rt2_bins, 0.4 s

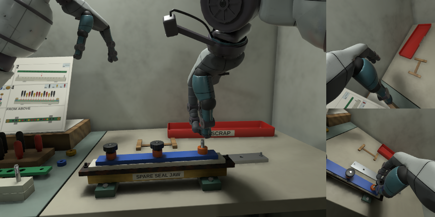R 624 -28 128, 0 -1 -100, 82 57 0, 20, tips 21 37 153, 34 77 155, 8 78 154. L 676 360 313, 0 0 -100, -100 0 0, 119, tips 21 13 152, 30 -130 154, 6 -130 154. Base. Camera 231 -173 242, 83 53 -17, 53 -85 -3

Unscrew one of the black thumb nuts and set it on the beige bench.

0 190 140 130 128 128 128 246 129 132 126 128 126 127 128 126 127 128 128 128 128 128 128 0 128 128 128 128 128 128 128 128 128 128 128 128
